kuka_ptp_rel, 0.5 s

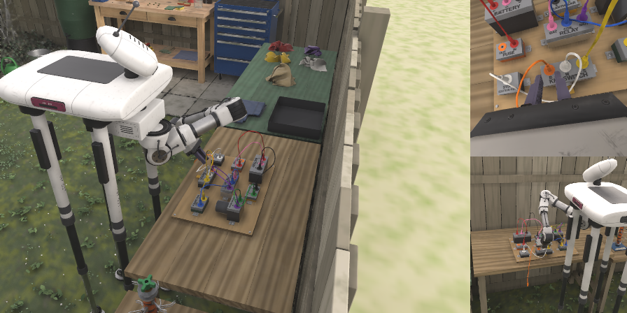R joints -39 109 -112 139 82 -103 -5, 330 306 908, 68 1 -74, 1 -100 0, 24. Torso joints 663. Base. Camera 868 -1113 1984, -21 79 -57, 96 29 4

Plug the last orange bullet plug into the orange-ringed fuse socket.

PTP_REL {A1 19.83, A2 -1.60, A3 15.65, A4 1.96, A5 6.44, A6 11.21, A7 -16.29}
